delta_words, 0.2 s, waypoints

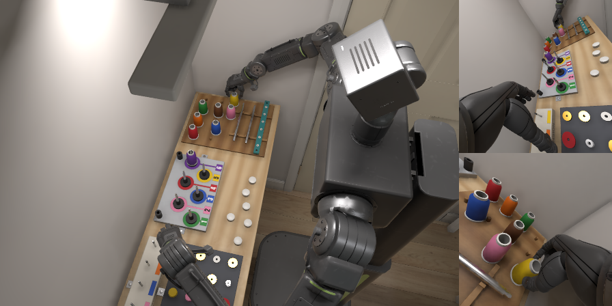R 22 1141 1053, 0 100 -1, -98 0 21, 20, tips 13 16 105, 13 61 106, 6 37 62, -9 34 55, -18 33 50. L -144 1005 355, 0 100 0, 39 0 -92, 81, tips 13 10 103, 18 -89 104, 3 -89 105, -11 -90 102, -24 -88 86. Base. Camera 1201, 0 83 56, 100 0 0

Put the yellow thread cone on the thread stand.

R down 1 close 15t500503499i500496499m500500500r500500500l501500499 L right 0 tipaway 0 B500500500
